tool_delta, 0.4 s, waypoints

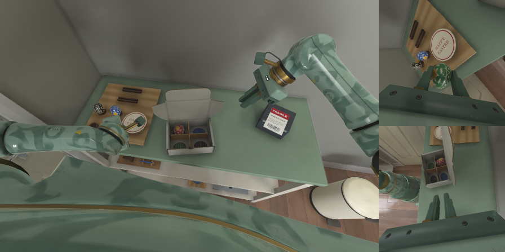R 181 435 343, -52 85 -3, -7 -1 100, 12. L -258 549 297, -26 80 54, 25 60 -76, 42. Base. Head 15 60. Camera 665, 0 87 50, 100 0 0

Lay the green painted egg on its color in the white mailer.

R500500500 L576545464481506424498
